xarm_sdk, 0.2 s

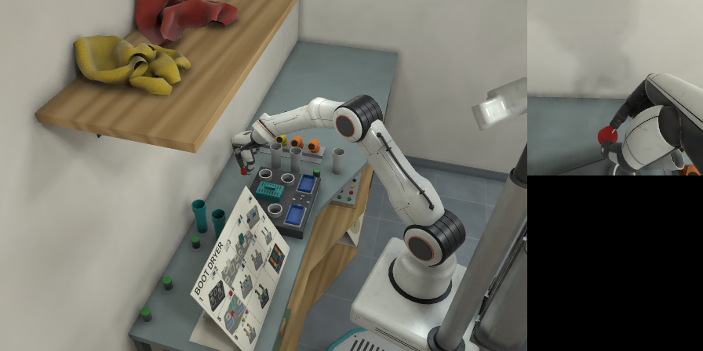R 800 -200 111, 0 -1 -100, 92 -39 0, 11, tips 21 44 176, 22 89 177, 10 64 90, -14 60 80, -31 59 72. Base. Camera -11 868 1283, 42 -61 -67, -84 -55 -2
arm.set_servo_cartesian([799.9, -200.3, 111.1, 179.9, 0.6, 67.0])
arm.set_gripper_position(71)
arm.move_thumb(21.1, 43.6, 176.3)
arm.move_index(22.0, 89.0, 177.4)
arm.move_middle(9.6, 63.5, 89.8)
arm.move_ring(-14.1, 59.7, 80.0)
arm.move_little(-31.1, 59.2, 72.2)
base.move(0.0, 0.0, 0.0)

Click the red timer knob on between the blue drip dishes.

arm.set_servo_cartesian([780.0, -209.3, 126.1, 179.9, 0.2, 73.0])
arm.set_gripper_position(0)
arm.move_thumb(25.4, 77.5, 163.6)
arm.move_index(27.8, 55.6, 163.9)
arm.move_middle(9.6, 64.5, 88.8)
arm.move_ring(-15.1, 61.7, 79.0)
arm.move_little(-30.6, 59.2, 71.9)
base.move(0.0, 0.2, 0.0)
